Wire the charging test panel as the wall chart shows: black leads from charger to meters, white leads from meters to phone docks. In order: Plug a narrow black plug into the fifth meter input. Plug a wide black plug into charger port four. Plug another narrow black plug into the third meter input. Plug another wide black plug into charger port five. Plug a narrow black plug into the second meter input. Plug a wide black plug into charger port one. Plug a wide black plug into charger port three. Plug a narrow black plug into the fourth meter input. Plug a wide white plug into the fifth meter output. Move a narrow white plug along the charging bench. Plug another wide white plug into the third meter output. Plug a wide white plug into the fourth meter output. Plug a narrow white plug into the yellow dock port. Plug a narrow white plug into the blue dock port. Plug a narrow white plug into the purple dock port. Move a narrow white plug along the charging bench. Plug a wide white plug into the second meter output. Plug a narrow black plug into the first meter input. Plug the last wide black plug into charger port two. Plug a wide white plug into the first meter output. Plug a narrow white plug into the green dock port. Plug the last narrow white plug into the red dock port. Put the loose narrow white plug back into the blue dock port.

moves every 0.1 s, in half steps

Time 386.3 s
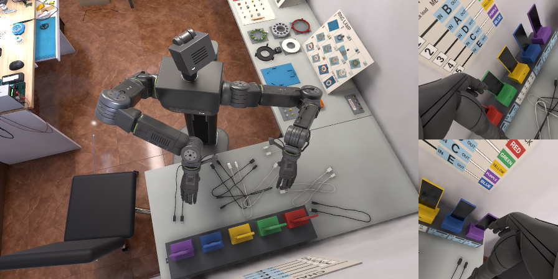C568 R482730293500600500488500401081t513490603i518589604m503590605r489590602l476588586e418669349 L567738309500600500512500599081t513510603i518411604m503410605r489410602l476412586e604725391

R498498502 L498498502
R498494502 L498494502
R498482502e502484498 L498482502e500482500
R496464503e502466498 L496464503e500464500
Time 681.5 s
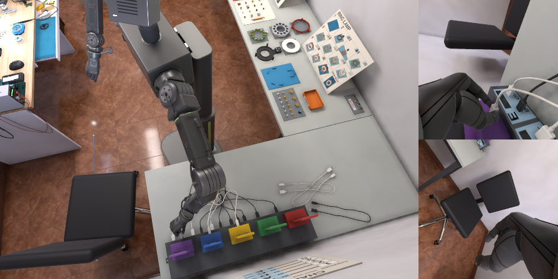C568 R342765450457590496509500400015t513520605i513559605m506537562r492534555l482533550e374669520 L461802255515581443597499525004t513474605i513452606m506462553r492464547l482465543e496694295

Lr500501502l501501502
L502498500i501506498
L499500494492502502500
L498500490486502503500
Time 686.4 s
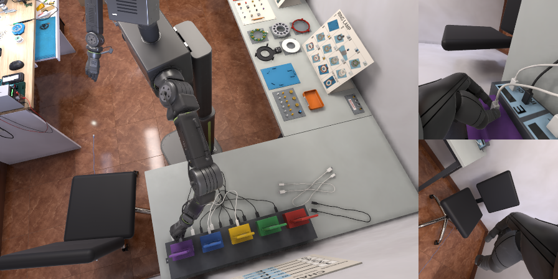C568 R341766451457590496509499400015t513520605i513559605m506537562r492534555l482533550e374669520 L461802249513577438598497517001t517471604i514453605m506463553r491464547l482465543e494696295

L504500499
L503498504
L499498506
L501496506
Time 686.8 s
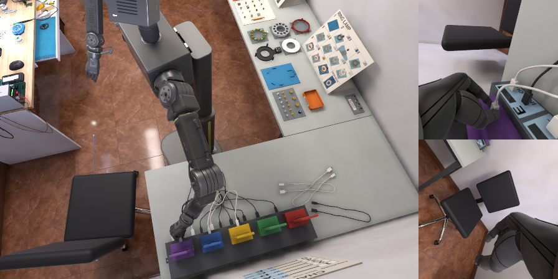C568 R341765450457590496509500400015t513520605i513559605m506537562r492534555l482533550e374669520 L461802250514577438598497518001t516471604i514453605m506463553r491464547l482465543e495696295

hold
L501496504t501475489i505526486
Lt501474488
Lt502471486i506529483
Lt501476490i504524488
Lt500491497i501509497
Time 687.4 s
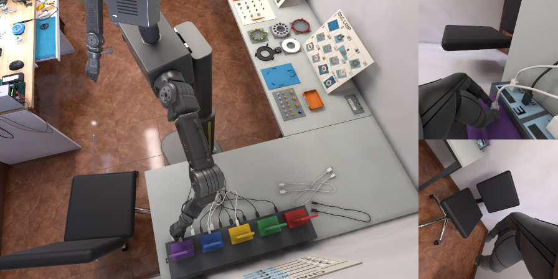C568 R342765450457590496509500400015t513520605i513559605m506537562r492534555l482533550e374669520 L461802250514577438598497518002t515472604i514453606m506463553r491464547l482465543e495695295

Lt500501500i500499500
Lt500501500i500499500
Lt500502500i500498500
Lt500502500i500498500
Lt500505499i499494499m500500501r500501501l500501501
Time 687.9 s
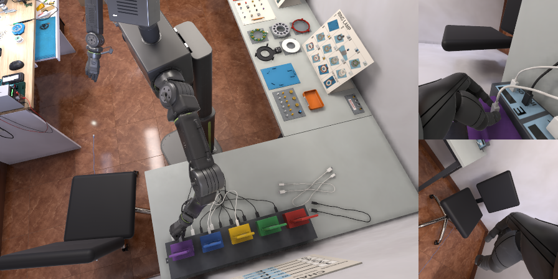C568 R342765450457590496509500400015t513520605i513559605m506537562r492534555l482533550e374669520 L461802250514577438598497518006t515475604i514450606m506463553r491464547l482465543e495695295

Lt499507500i499491500m500500502r500502503l500500502
Lt498505500m500500505r500501505l500501503
Li500496500m500502505l501502503
Lm499501506r500500502l501502504
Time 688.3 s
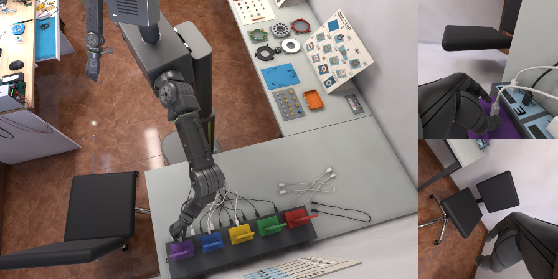C568 R342765450457590496509500400015t513520605i513559605m506537562r492534555l482533550e374669520 L461802250514577438598497518016t514481604i513441606m506463557r492466551l482466546e495695295

Lt499500500m499500505r500500502
L501496504m500500502l500500503
L500480518m500500502r500500502
L497462535r500500502
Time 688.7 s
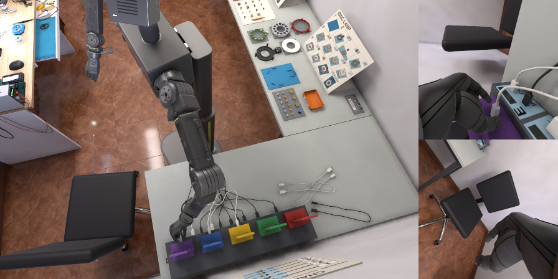C568 R342765450457590496509500400015t513520605i513559605m506537562r492534555l482533550e374669520 L461801251514577438598497518016t513481604i513441605m505464561r492466553l482467549e495695295

L501448555
L505442568m500499501
L519444588r500500501
L531446604
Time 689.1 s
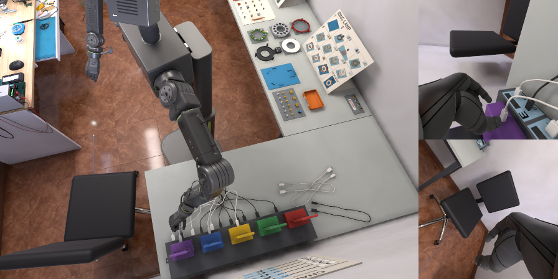C568 R342765450457590496509500400015t513520605i513559605m506537562r492534555l482533550e374669520 L461792261514577438598497518016t513481604i513441605m505464562r492466555l482467550e503687297

L541448616
L544450622
L544452622
L543456616
